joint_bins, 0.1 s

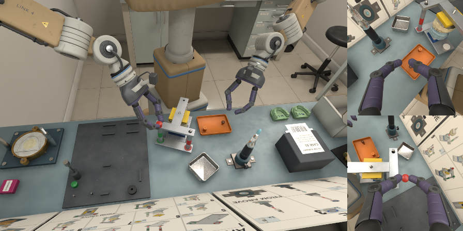R joints 51 67 -102 125 -5 -37 150, 339 -244 153, 52 35 -78, 68 -73 13, 12, tips 0 -14 146, 0 15 146. L joints 37 30 -78 98 -25 -30 142, 359 30 103, 32 -59 -74, -88 -48 -1, 12, tips 0 15 146, 0 -14 147. Torso joints 709. Base. Camera 677 -378 630, -55 30 -78, 44 90 4

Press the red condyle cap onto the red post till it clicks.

136 112 132 115 109 139 136 0 128 128 128 128 128 128 128 128 128 128 128 128 128 25 128 128 128 128 128 128 128 128 128 128
